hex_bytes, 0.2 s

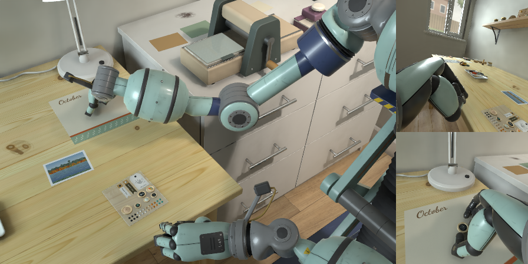R -295 747 902, -44 90 8, 17 0 99, 21, tips 17 22 107, 17 72 108, 6 44 73, -10 41 65. L -63 659 443, -61 58 55, 79 36 50, 0, tips 21 -44 80, 18 -47 124, 6 -44 75, -10 -40 67. Camera 747, 0 69 73, 100 0 0

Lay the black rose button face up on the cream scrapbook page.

81F8027B2800800800C94800800800800800800800800800800800800800800800800800800FFF800800800800800800800800800800800800
